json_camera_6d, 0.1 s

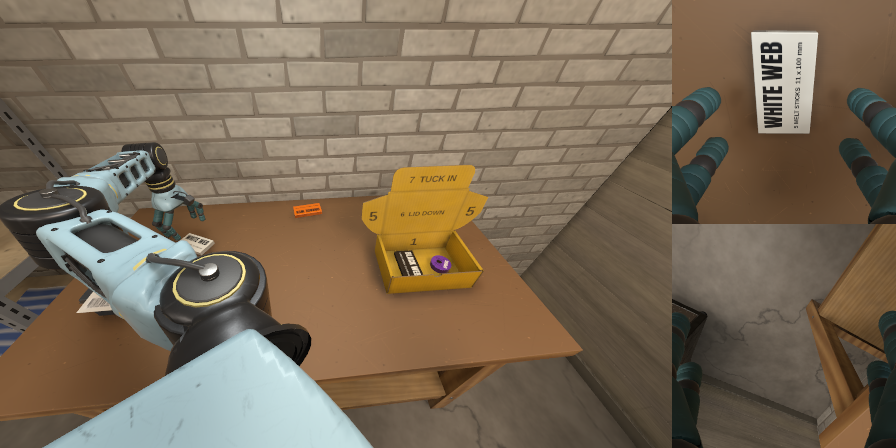R 331 349 226, 0 76 65, -58 -53 62, 112, tips 19 -66 131, 19 66 131, -19 66 131, -19 -66 131. L -466 3 692, -1 76 65, -36 61 -71, 77, tips 19 46 131, 19 -47 131, -19 -47 131, -19 47 131. Base. Head 55 41. Camera 1417, 0 -76 -66
{"right": {"position": [0.331, 0.349, 0.226], "rotation": [-0.816, 0.375, -0.440, -0.578, -0.534, 0.616], "gripper": 0.112, "thumb": [0.019, -0.066, 0.131], "index": [0.019, 0.066, 0.131], "middle": [-0.019, 0.066, 0.131], "ring": [-0.019, -0.066, 0.131]}, "left": {"position": [-0.466, 0.003, 0.692], "rotation": [0.934, 0.237, -0.268, -0.358, 0.609, -0.708], "gripper": 0.077, "thumb": [0.019, 0.046, 0.131], "index": [0.019, -0.047, 0.131], "middle": [-0.019, -0.047, 0.131], "ring": [-0.019, 0.047, 0.131]}, "base": [0.000, 0.000, 0.000], "head": [0.958, 0.713]}

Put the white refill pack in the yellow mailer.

{"right": {"position": [0.331, 0.349, 0.226], "rotation": [-0.816, 0.375, -0.440, -0.578, -0.535, 0.616], "gripper": 0.112, "thumb": [0.019, -0.066, 0.131], "index": [0.019, 0.066, 0.131], "middle": [-0.019, 0.066, 0.131], "ring": [-0.019, -0.066, 0.131]}, "left": {"position": [-0.466, 0.010, 0.698], "rotation": [0.934, 0.237, -0.268, -0.358, 0.609, -0.708], "gripper": 0.075, "thumb": [0.019, 0.045, 0.131], "index": [0.019, -0.044, 0.131], "middle": [-0.019, -0.045, 0.131], "ring": [-0.019, 0.045, 0.131]}, "base": [0.000, 0.000, 0.000], "head": [0.957, 0.713]}
